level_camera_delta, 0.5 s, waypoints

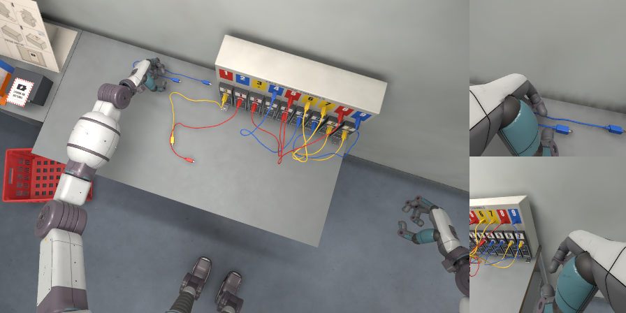R 496 1024 -25, -57 80 17, 38 7 92, 13, tips 24 35 133, 26 82 135, 9 55 93. L -289 1253 513, 59 80 7, 12 -1 -99, 13, tips 24 -35 134, 26 -82 136, 9 -54 93. Base. Camera 1286, -1 99 15, 100 1 0

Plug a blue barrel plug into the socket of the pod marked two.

R500500500500500500501t500500500i500501500m499500500 L510505502501499500501t501501500i500499500m500500500 B500500500
